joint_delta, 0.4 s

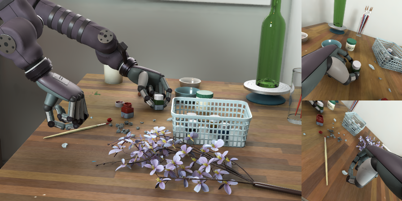R joints 37 25 2 111 -11 -2 -19, 513 -533 39, 0 0 -100, 98 -21 0, 0, tips 17 35 122, 17 47 124, 7 35 80, -9 32 70, -22 31 63. L joints -32 99 -26 21 49 14 20, 799 -288 16, 8 -77 -63, -99 -10 0, 8, tips 19 -25 139, 19 -60 140, 7 -38 66, -9 -36 57, -23 -36 52. Torso joints 476. Camera 450 -1666 473, 22 93 -30, 97 -22 4

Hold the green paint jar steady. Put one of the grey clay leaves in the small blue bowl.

R481520470511522444500512t499487500i499516499m500500501r500500500l500500500 L500500500500500500500492t503470489i500529486m500500500r500500500l500500500
